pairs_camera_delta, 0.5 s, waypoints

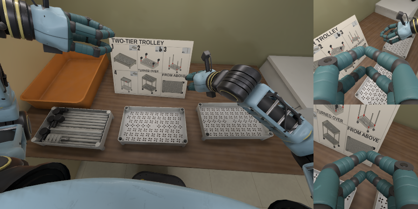R 146 -101 498, -20 -24 95, 94 -32 11, 0, tips 19 -5 130, 19 8 130, -19 7 130, -19 -7 130. L -125 -161 311, 73 -12 67, 55 68 -48, 0, tips 19 5 130, 19 -8 130, -19 -7 130, -19 7 130. Base. Head 8 56. Camera 589, 0 -56 -83

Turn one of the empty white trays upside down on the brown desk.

R: position x=+31 y=+71 z=-21 rotation rx=-24.0 ry=+10.2 rz=+16.9 grip=+1 thumb thumb_x=+0 thumb_y=+2 thumb_z=-1 index index_x=+0 index_y=-3 index_z=-1 middle middle_x=+0 middle_y=-3 middle_z=-1 ring ring_x=+0 ring_y=+3 ring_z=-1 | L: position x=+5 y=+2 z=-3 rotation rx=-1.6 ry=+1.6 rz=-0.8 thumb thumb_x=+0 thumb_y=-1 thumb_z=-1 index index_x=+0 index_y=+3 index_z=-2 middle middle_x=+0 middle_y=+3 middle_z=-1 ring ring_x=+0 ring_y=-3 ring_z=-1
